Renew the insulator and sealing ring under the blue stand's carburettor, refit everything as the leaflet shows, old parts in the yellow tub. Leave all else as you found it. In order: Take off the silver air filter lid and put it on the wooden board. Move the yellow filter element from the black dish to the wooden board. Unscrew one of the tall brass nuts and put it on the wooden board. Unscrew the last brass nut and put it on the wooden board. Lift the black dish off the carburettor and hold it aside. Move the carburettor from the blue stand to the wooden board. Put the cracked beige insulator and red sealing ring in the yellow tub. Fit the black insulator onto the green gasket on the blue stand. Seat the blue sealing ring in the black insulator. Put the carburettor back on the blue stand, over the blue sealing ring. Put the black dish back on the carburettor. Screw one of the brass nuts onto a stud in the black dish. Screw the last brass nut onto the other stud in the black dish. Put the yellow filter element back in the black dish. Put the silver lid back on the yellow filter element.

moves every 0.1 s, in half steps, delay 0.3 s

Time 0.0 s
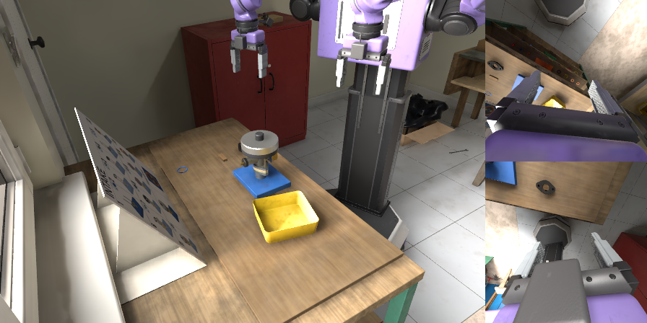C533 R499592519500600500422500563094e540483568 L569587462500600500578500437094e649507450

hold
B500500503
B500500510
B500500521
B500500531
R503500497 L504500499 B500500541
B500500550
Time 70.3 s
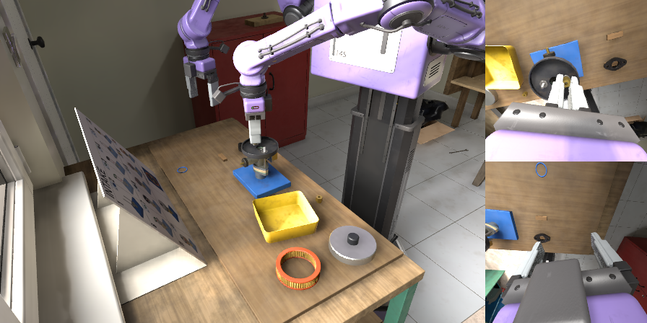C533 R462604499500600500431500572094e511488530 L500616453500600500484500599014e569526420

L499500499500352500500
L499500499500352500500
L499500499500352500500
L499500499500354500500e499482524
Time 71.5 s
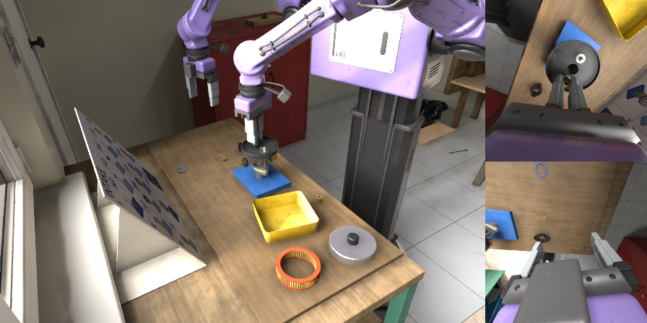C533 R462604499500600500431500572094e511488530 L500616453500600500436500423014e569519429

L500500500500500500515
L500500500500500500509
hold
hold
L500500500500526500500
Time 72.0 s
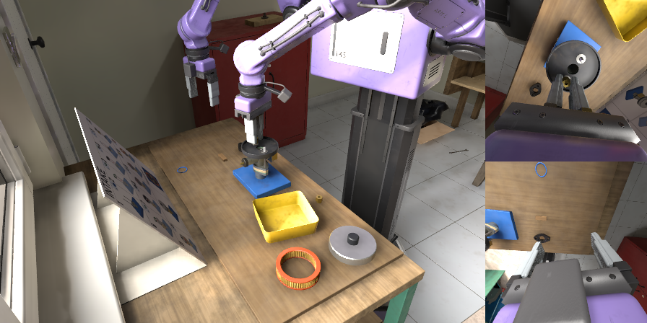C533 R462604499500600500431500572094e511488530 L500616453500600500437500423029e569519429

L500500500500572500500
L501500499500616500500
L501500499500638500500e501512479
L501500499500646500500
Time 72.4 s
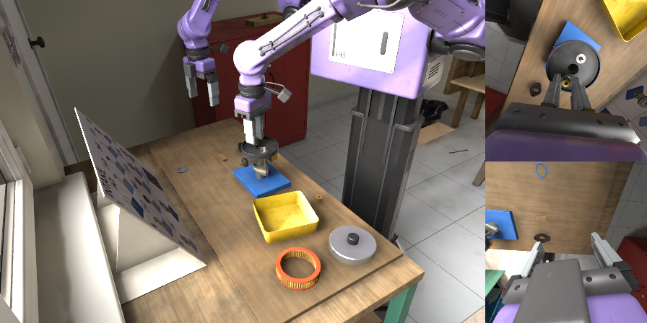C533 R462604499500600500431500572094e511488530 L500616453500600500434500425023e568519428

L500500500500646500500
L500500500500646500500
L500500500500646500500
L500500500500648500500e501512487
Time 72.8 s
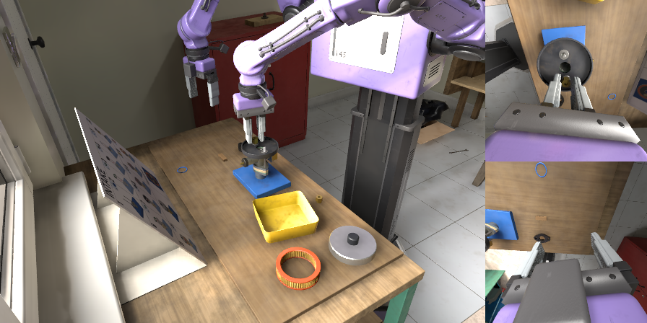C533 R462604499500600500431500572094e511488530 L500616453500600500401500488023e569521425

L500500500500648500500
L500498500500646500500
L500498500500646500500
L500500500500646500500
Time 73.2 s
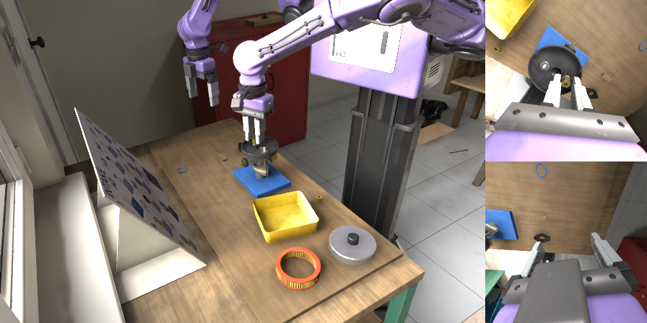C533 R462604499500600500431500572094e511488530 L500616453500600500427500568023e569524421

L500500500500648500500e500508492
L500500500500648500500
L500500500500648500500
L500500500500646500500
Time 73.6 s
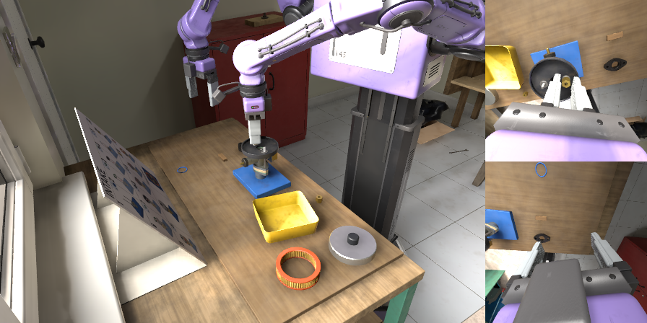C533 R462604499500600500431500572094e511488530 L500615453500600500505500600023e569526419

L501500501500646500500
L500500500500646500500e501506496
L501500499500648500500
L500500500500648500500
